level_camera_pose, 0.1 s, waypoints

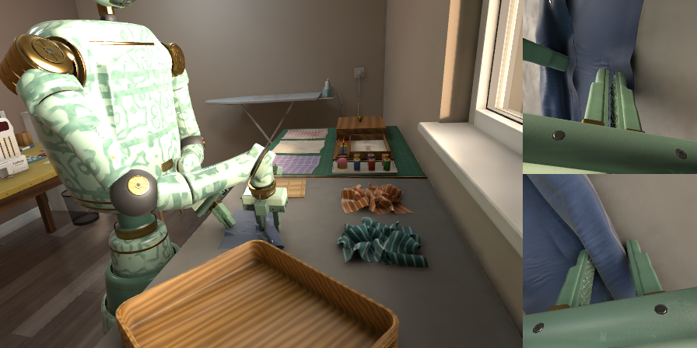R -13 438 826, 7 97 25, 96 0 -27, 34. L -125 434 855, 59 69 -43, -68 70 19, 4. Base. Camera 454, -3 33 95, 100 8 0
R497610456507597525596500473034 L469609464559569457432570519004 B500500500

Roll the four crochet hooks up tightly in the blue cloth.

R497610456507597525596500473033 L469609464559568457432571520007
